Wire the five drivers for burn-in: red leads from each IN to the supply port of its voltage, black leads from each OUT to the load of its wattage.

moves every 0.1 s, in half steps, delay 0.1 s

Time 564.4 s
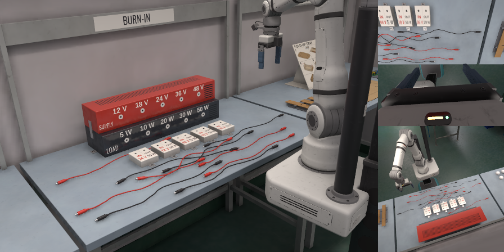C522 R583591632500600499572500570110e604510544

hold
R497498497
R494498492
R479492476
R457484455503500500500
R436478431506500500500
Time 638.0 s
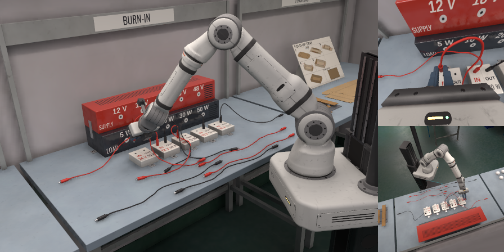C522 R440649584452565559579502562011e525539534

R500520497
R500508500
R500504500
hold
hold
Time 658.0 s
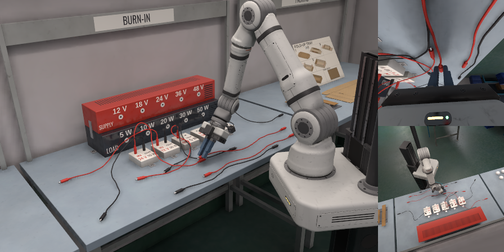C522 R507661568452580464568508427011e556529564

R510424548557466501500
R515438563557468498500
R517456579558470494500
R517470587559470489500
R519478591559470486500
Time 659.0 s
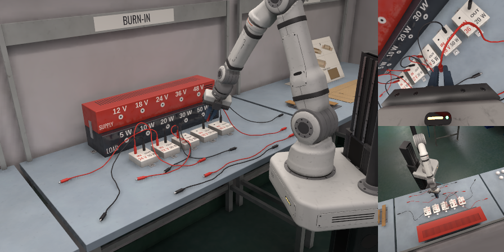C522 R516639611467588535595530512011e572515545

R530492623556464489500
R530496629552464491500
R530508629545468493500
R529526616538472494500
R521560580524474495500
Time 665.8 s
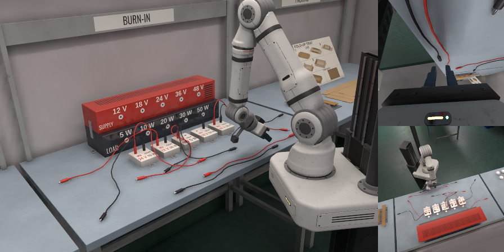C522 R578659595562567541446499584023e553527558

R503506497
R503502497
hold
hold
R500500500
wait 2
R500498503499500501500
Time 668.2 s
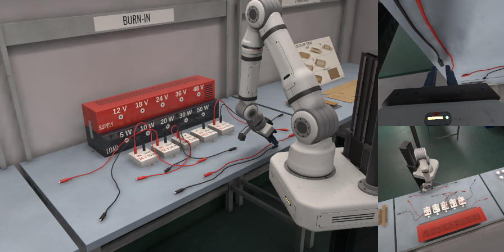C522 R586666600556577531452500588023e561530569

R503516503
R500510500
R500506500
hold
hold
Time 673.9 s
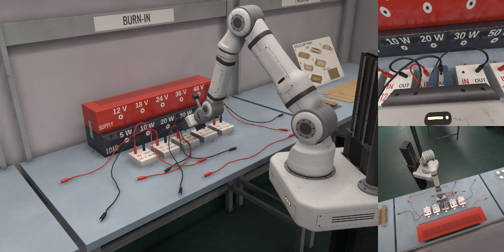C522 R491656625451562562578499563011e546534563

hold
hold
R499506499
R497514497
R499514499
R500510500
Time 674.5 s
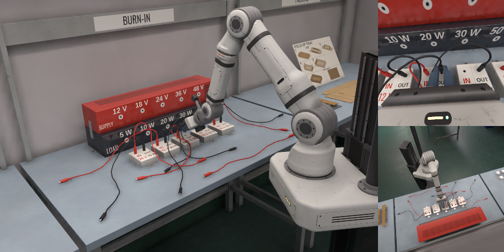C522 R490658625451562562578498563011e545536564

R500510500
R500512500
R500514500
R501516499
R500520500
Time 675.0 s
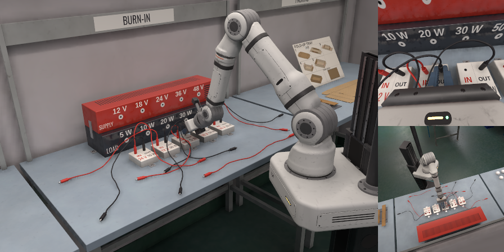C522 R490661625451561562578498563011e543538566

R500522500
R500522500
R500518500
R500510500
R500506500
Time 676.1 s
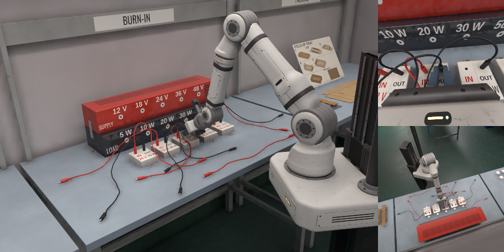C522 R490663625451562561578498563011e542539566

hold
R501502499
hold
hold
hold
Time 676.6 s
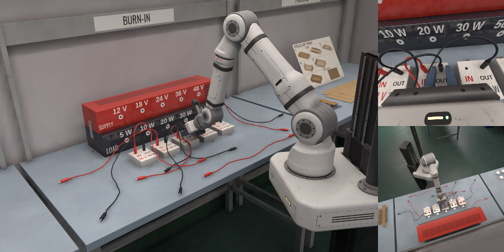C522 R490663625451562561578498563023e542539566

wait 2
R503496497
R508488488
R522470471
R535450453499502501500
R544432440487512502500
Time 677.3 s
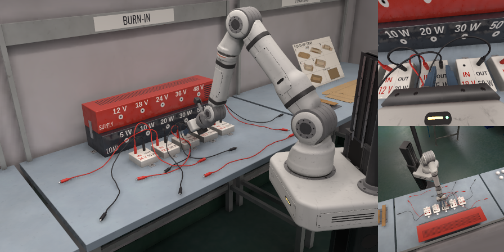C522 R494658620451562561578499563023e544536564

R547422435473522505500
R544424426462530509500
R539436419454532512500
R535462415447532511500
R533490414442532509500
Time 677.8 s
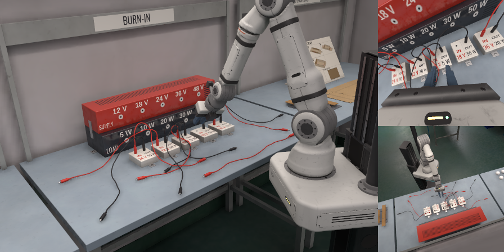C522 R506640600459576550589521540023e564517542

R532506418441532508500
R531514422438532508500
R530516427437532509500
R526516428437534509500
R521516433438536511500
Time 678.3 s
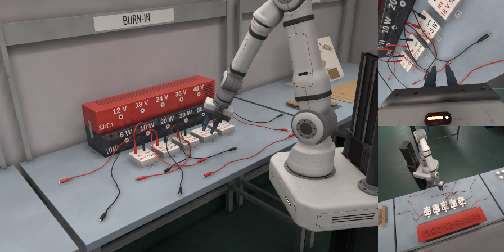C522 R514642579462591514592539493023e575512534

R519514438438536511500
R518510440437536512500
R518512443438536511500
R511532453438536505500
R503556462438534502500
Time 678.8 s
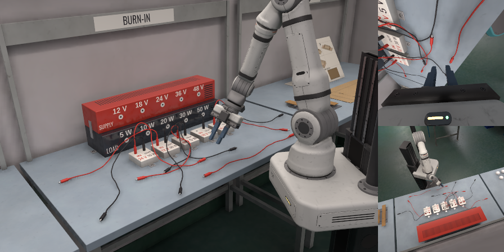C522 R519646562451584477576529442023e575513540

R503564467445528498500
R509558467455522496500
R506536476474512498500
R504518490
R503508494
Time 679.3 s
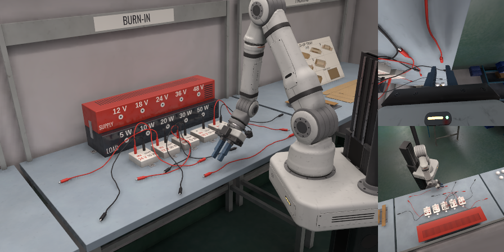C522 R520659554445572457562500422023e563526563

hold
R500502500
hold
hold
R487508491
R475518483499498499500
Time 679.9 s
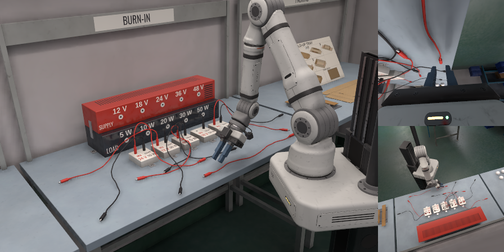C522 R520660553446572457563500422023e562526564

R471522478
R472520480500498500500
R475520480
R477522481
R484524488
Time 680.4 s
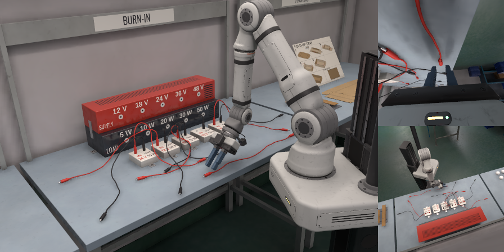C522 R513665548447572456564500423023e553531564

R490524493
R496518496
R499512499
R501506501
R501504501500500500477
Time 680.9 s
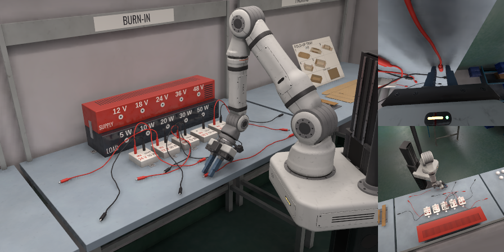C522 R510671546447572455564500423023e547536566

hold
hold
hold
hold
hold
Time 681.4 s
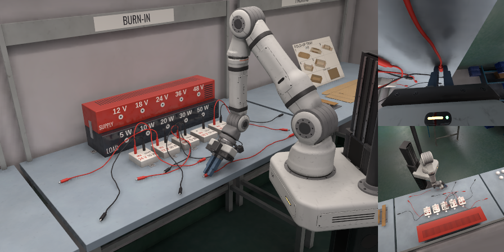C522 R511671546446571455564500423011e547536567

R499498501
R499486504503498500500
R499454510511492502500
R499424518524484506500
R498414534540474507500
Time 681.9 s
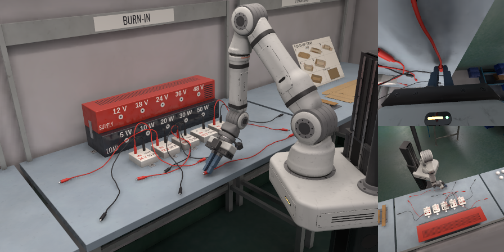C522 R510666548447573457566503425011e551531563

R496420554553466508500
R493442578557464503500
R491466598559466498500
R490480605561466493500
R491480601562466489500
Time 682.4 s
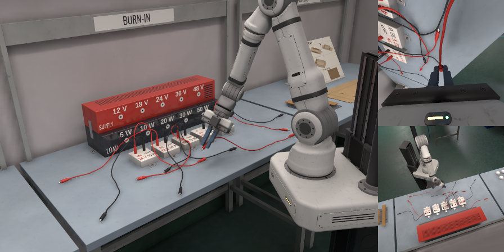C522 R509649565454586480584535457011e568516545

R491478598562466489500
R491478598562466489500
R493480602562466489500
R493478605562466489500
R493478608559468489500
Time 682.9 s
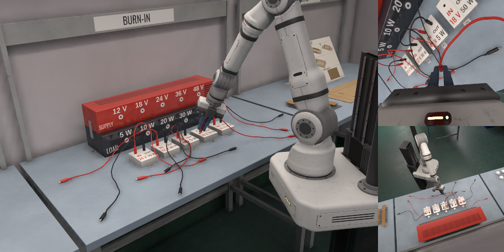C522 R507643592463591518593536509011e569515542

R492480612558470491500
R492484615556470492500
R492494615551472492500
R493522602539474493500
R496554584529478492500
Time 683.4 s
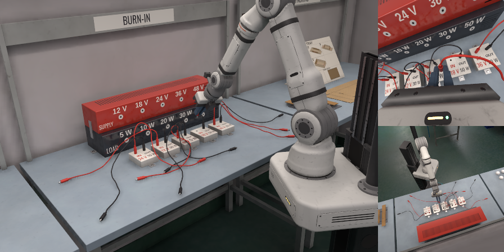C522 R504637623459575552586512550010e565519551

R498572550518482492500
R501574520507488493500
R503560503501494496500
R503540500
R501520499
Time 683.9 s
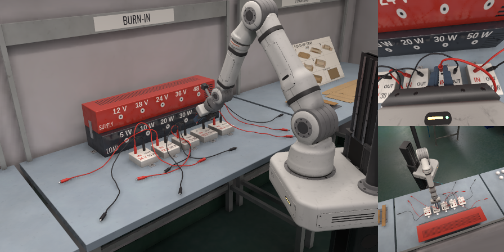C522 R504653635455570556578499563010e557530567

R500508500
R500504500
hold
hold
hold
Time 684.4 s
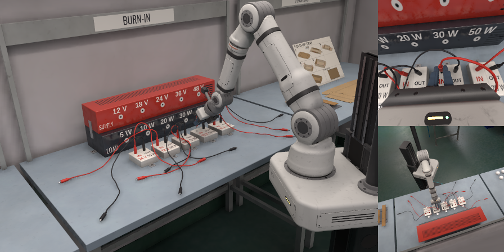C522 R504656635455570556578499563010e555532568

hold
R501508499
R501516499
R500516500
R500512500
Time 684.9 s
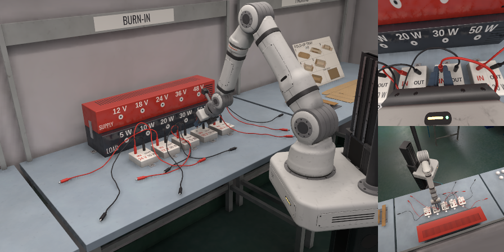C522 R504658635456570556578499563010e555533569

R500510500
R500512500
R500514500
R501516499
R501520499
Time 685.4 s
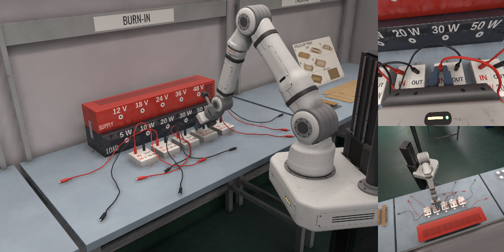C522 R504661635455570556578499563010e553535571

R501522499
R501522499
hold
R501510499
R501506499
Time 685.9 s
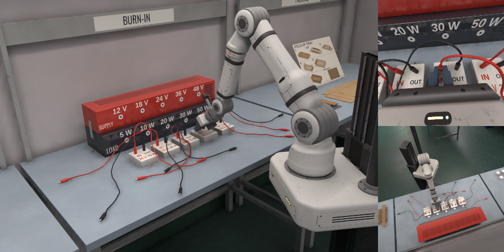C522 R504663635455569557578499563010e552537573

R501500499
R501496499
R501494499
hold
hold
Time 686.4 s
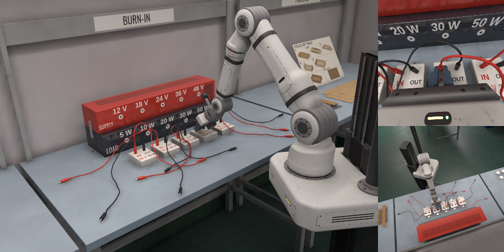C522 R504663635456570556578499563010e553536572

R501500499
R501504499500500500513
R501504499500500500500
R501502499
hold
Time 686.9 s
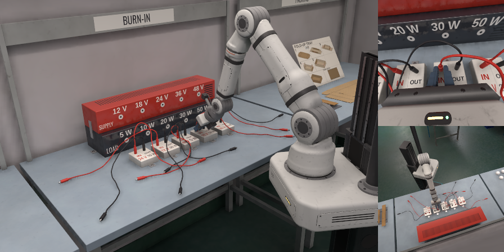C522 R504663635455570556578499563017e552536572

hold
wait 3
R504496496
R508488491
R519470477
R530452462499502501500
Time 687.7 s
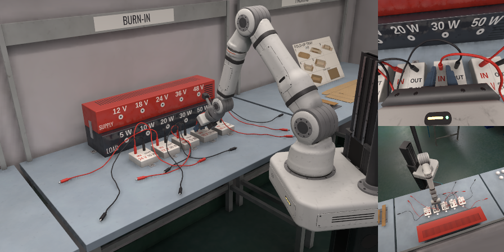C522 R505662634456570556578499563023e553535571

R538444453485514508500
R539444452469528515500
R536452455462538517500
R534458458460544517500
R530464459461548516500
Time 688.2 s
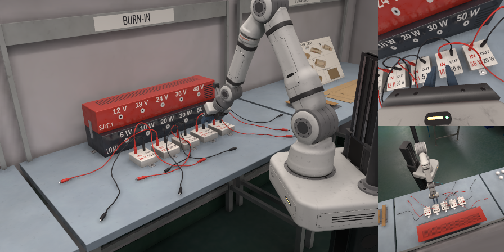C522 R514648622459576550587517546023e565522557

R530468462464548513500
R521478468471538508500
R516486477479528505500
R513490483483526501500
R515490481485524502500
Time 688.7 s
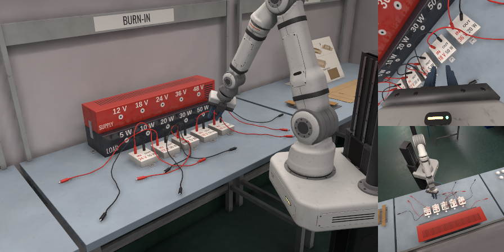C522 R521641613468585541594534503023e573515546

R516492477483530501500
R523494467480540498500
R528496461477550495500
R535504456476560491500
R538516453477564484500
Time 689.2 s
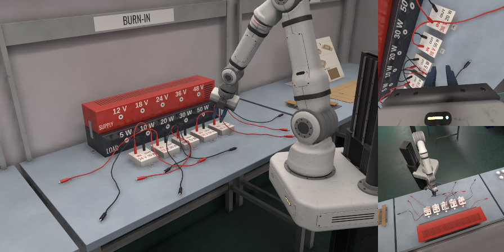C522 R527639605482592534589531465023e576513540

R534536458481566474500
R530554468486566468500
R522566482493562466500
R517570494499554466500
R510552498500532476500
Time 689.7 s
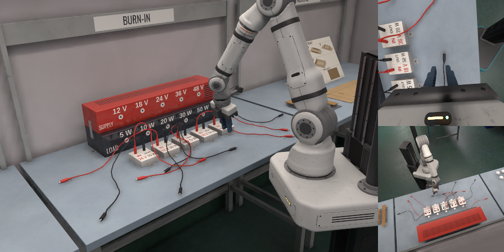C522 R536649596521596520555505417023e563518546

R503528500501512490500
R503510500
R500506500
hold
hold
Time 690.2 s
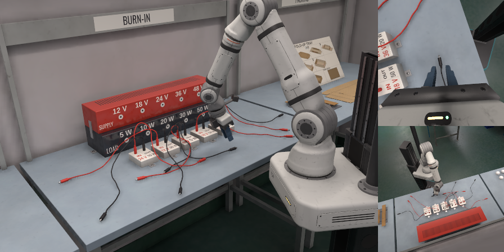C522 R537657595535592516542500409023e554525553

hold
R507520504499490501500
R515540511499482501500
R517546513500484500500
R516542512500490500500
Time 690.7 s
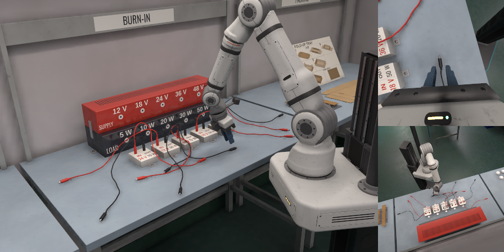C522 R538662596533593518548500412023e553526555

R513536507500494500500
R507528504
R501520501
R500514500
hold
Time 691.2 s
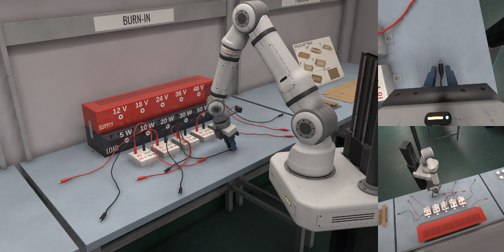C522 R541671598532593519553499415023e549531561

R500502500
R500502500501500501477
hold
R500502500500500500500
hold
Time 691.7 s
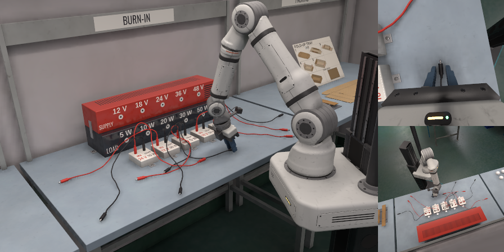C522 R541672598532593520553500415023e549531561

hold
hold
hold
hold
R499496504
R497484506
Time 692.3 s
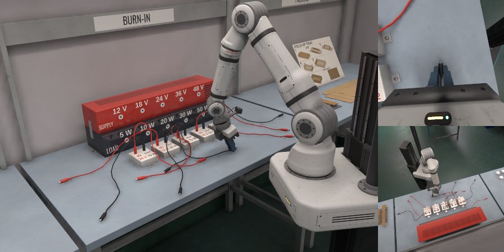C522 R541672598532593519553500415011e548532561

R495454509500494503500
R488426516499484507500
R476408529496468513500
R462404547496450516500
R453416557498442514500
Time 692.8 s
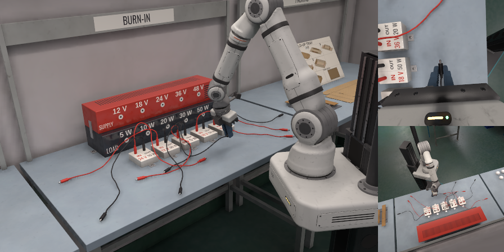C522 R536654604521595523567503426011e558523554

R449434564500438511500
R445450569503434508500
R445462569503434506500
R442472569506434503500
R440482570510432501500
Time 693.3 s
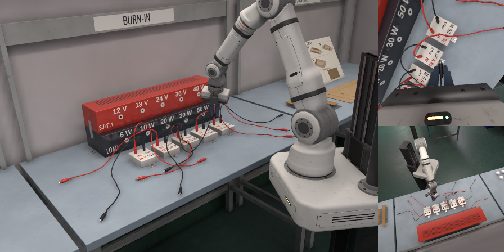C522 R522639622497596528597510477011e567519551

R439494575513430498500
R441508576514430497500
R439534575514432494500
R445558569511434491500
R455578554508444491500
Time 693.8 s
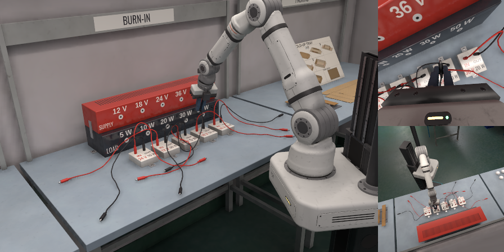C522 R505643642480593531591506541011e560527564

R467586538507458493500
R481572523504476496500
R491550513
R496526504
hold
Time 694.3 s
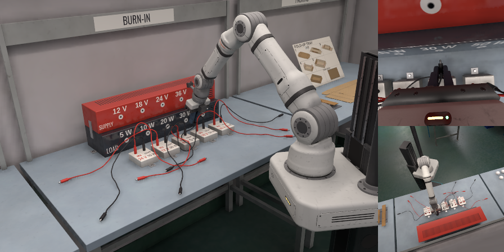C522 R499660650477593528577500563011e552541578

R500504500
hold
R500502500
hold
hold
hold
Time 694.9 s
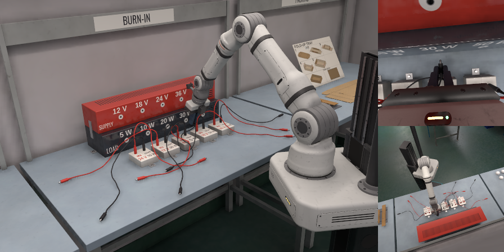C522 R499661650477593528577500563011e551542578

R496502504
R490502510
R489502512
R489500512
R490500510
R492500509
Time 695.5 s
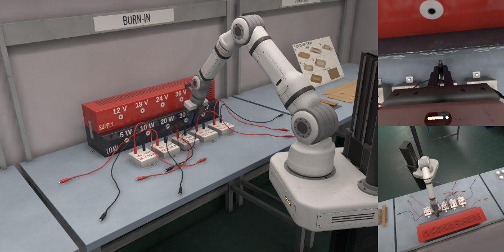C522 R497661652477593528577500563011e550544580

R493500507
R493500507
R492500512
R491500513
R486500515
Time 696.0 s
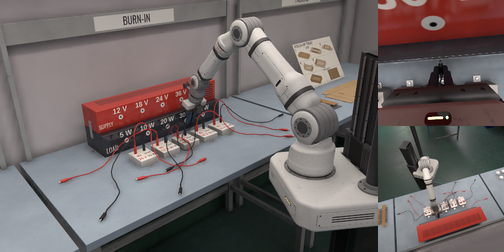C522 R495661655477593528577500563011e549546581

R485500516
R485500516
hold
R495500506
R497500503
